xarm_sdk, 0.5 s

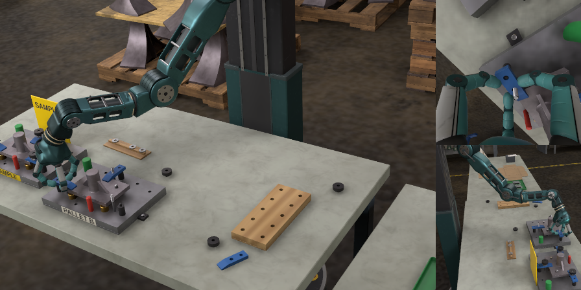R 561 -270 52, 3 3 -100, -49 87 1, 29, tips 0 -22 135, 22 13 136, -18 10 135. Base. Camera 1514 1020 1080, -68 -51 -52, -56 82 -8
arm.set_servo_cartesian([560.8, -270.1, 51.8, 179.3, 2.3, -150.6])
arm.set_gripper_position(166)
arm.move_thumb(0.0, -21.6, 135.1)
arm.move_index(22.5, 13.0, 135.6)
arm.move_middle(-17.9, 10.4, 134.9)
base.move(0.0, 0.0, 0.0)

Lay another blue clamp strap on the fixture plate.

arm.set_servo_cartesian([560.8, -270.2, 51.6, 179.4, 2.3, -150.5])
arm.set_gripper_position(184)
arm.move_thumb(0.0, -24.3, 135.3)
arm.move_index(23.5, 13.0, 135.6)
arm.move_middle(-19.0, 10.9, 134.9)
